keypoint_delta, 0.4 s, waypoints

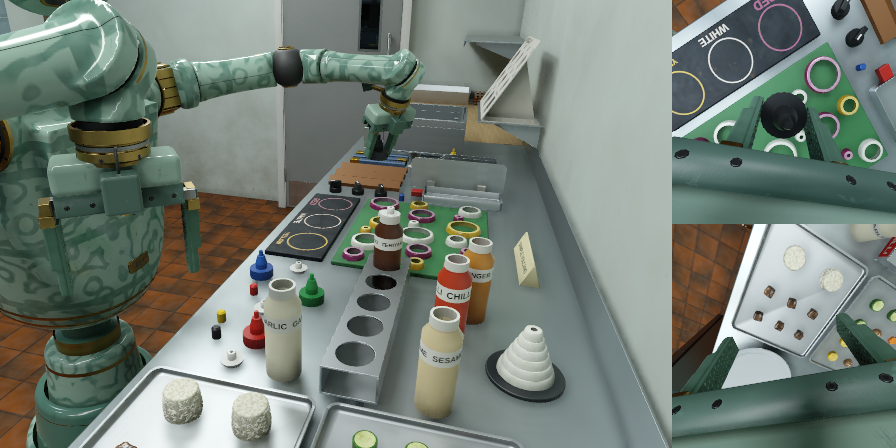R -204 249 451, 0 100 0, 90 0 43, 110. L 109 309 1174, -18 93 33, 87 0 50, 46. Base. Camera 1387, 1 39 92, 100 -2 0

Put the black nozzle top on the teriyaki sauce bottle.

R516509514493500522500499506 L500477494493501496508501506 B500500500
